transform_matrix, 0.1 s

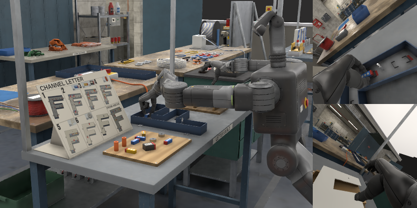R 490 -395 159, 60 -22 -77, 72 -26 64, 86, tips 15 -4 124, 21 98 125, 4 97 125, -12 98 122, -28 98 106. L 651 -8 15, 1 -3 -100, -99 -10 0, 3, tips 15 -34 124, 16 -60 125, 6 -44 63, -10 -42 56, -22 -42 51. Base. Camera -293 1635 566, 46 -85 -25, -88 -48 1
right matrix: 0.342 0.722 0.602 0.490 0.940 -0.262 -0.219 -0.395 0.000 0.640 -0.768 0.159; gripper: 0.086; thumb: 0.015 -0.004 0.124; index: 0.021 0.098 0.125; middle: 0.004 0.097 0.125; ring: -0.012 0.098 0.122; little: -0.028 0.098 0.106
left matrix: 0.101 -0.995 0.007 0.651 -0.995 -0.101 -0.026 -0.008 0.027 -0.005 -1.000 0.015; gripper: 0.003; thumb: 0.015 -0.034 0.124; index: 0.016 -0.060 0.125; middle: 0.006 -0.044 0.063; ring: -0.010 -0.042 0.056; little: -0.022 -0.042 0.051
base: 0.000 0.000 0.000

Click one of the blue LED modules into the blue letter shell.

right matrix: 0.342 0.721 0.602 0.490 0.940 -0.262 -0.220 -0.395 -0.001 0.641 -0.767 0.159; gripper: 0.087; index: 0.021 0.097 0.125
left matrix: 0.084 -0.996 0.006 0.651 -0.996 -0.084 -0.026 -0.010 0.026 -0.004 -1.000 0.014; gripper: 0.000; thumb: 0.016 -0.048 0.120; index: 0.018 -0.047 0.120; ring: -0.010 -0.043 0.056; little: -0.021 -0.041 0.051
